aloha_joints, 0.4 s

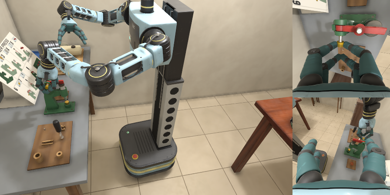R joints 33 57 -20 111 122 -80 25, 421 -141 1103, -7 89 -46, 98 16 15, 112, tips 19 -66 131, 19 66 131, -19 66 131, -19 -66 131. L joints 80 28 -81 88 -113 82 -125, 571 79 969, 31 -5 -95, -95 8 -31, 9, tips 19 10 130, 19 -15 130, -19 -6 131, -19 4 131. Torso joints 717. Base. Camera 352 908 1574, -25 -71 -66, -95 30 4
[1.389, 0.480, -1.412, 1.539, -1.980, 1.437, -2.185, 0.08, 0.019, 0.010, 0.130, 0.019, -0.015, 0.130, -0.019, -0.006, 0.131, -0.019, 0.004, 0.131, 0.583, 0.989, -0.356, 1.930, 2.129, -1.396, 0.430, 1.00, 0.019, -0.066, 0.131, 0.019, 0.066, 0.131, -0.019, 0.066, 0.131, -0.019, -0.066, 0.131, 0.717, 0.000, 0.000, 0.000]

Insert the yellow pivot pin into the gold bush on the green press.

[1.392, 0.457, -1.413, 1.526, -1.982, 1.440, -2.176, 0.00, 0.019, -0.008, 0.120, 0.019, 0.015, 0.113, -0.019, 0.022, 0.112, -0.019, -0.025, 0.111, 0.581, 0.990, -0.353, 1.929, 2.132, -1.397, 0.426, 1.00, 0.019, -0.066, 0.131, 0.019, 0.066, 0.131, -0.019, 0.066, 0.131, -0.019, -0.066, 0.131, 0.717, 0.000, 0.000, 0.000]
